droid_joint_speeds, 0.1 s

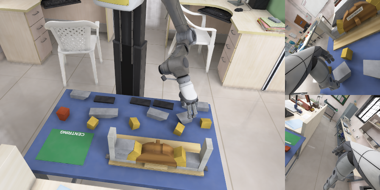R joints 44 106 -33 122 -93 61 -140, 488 -376 495, 0 0 -100, 100 0 0, 104, tips 9 -10 133, 25 112 135, 7 113 135, -11 113 131. L joints -17 29 0 110 -6 -74 49, 381 554 80, -13 13 -98, -72 -69 0, 70, tips 12 -8 134, 26 -93 136, 7 -94 136, -11 -43 71. Torso joints 906. Base. Camera 1141 606 799, -70 -27 -66, -39 92 4

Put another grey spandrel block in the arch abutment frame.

[0.00, 0.02, 0.00, 0.01, 0.01, -0.01, 0.00, 0.00, 0.000, 0.000, 0.000, 0.000, 0.000, 0.000, 0.000, 0.000, 0.000, 0.000, 0.000, 0.000, -0.01, -0.04, -0.02, -0.10, -0.05, 0.12, 0.02, 0.33, 0.000, 0.000, 0.000, 0.000, 0.000, 0.000, 0.000, 0.000, 0.000, 0.000, 0.000, 0.000, 0.000, 0.000, 0.000, 0.00]
